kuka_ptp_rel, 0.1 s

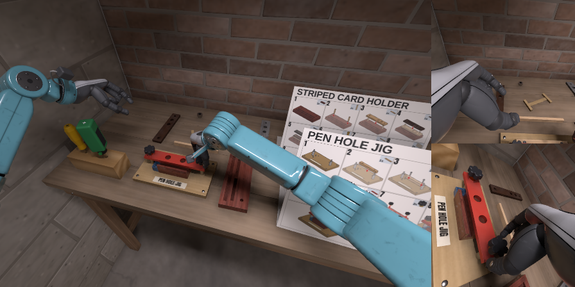R joints 57 4 -60 78 28 -71 32, 543 49 957, 0 1 -100, 88 47 0, 29, tips 15 16 124, 16 77 125, 7 44 74. L joints 52 37 -17 77 71 -68 28, 621 269 1112, 6 -70 -71, -100 -8 0, 25, tips 15 -19 124, 15 -75 125, 6 -43 74. Torso joints 382. Base. Head 0 45. Camera 126 0 1441, 71 0 -70, 0 -100 0

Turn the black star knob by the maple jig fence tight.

R: PTP_REL {A1 -0.33, A2 0.78, A3 -0.16, A4 1.61, A5 -0.22, A6 -0.99, A7 0.33}
R: GRIP(29.1)
R: SET_middle({middle_x 0.0, middle_y -0.1, middle_z 1.1})
L: GRIP(25.2)
